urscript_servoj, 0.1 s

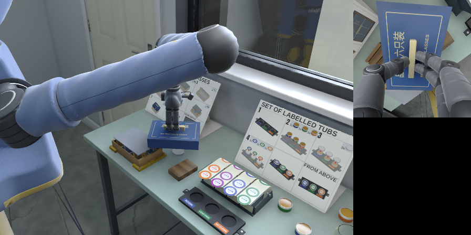R joints 114 32 -114 119 -71 11 -56, 659 -117 174, 1 0 -100, -64 -77 -1, 9, tips 0 -16 176, 15 15 178, -15 15 178. Torso joints 652. Base. Camera 37 -1097 931, 46 71 -53, 84 -55 -1
servoj([1.9840, 0.5632, -1.9888, 2.0800, -1.2413, 0.1936, -0.9699])
rq_move(240)
set_thumb([0.000, -0.016, 0.176])
set_index([0.015, 0.015, 0.178])
set_middle([-0.015, 0.015, 0.178])
set_torso([0.652])
set_base([0.000, 0.000, 0.0000])

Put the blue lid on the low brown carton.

servoj([1.9808, 0.5348, -1.9657, 2.1362, -1.2357, 0.1926, -0.7171])
rq_move(255)
set_thumb([0.000, -0.003, 0.171])
set_index([0.015, 0.004, 0.174])
set_middle([-0.015, 0.006, 0.174])
set_base([0.000, 0.000, 0.0001])
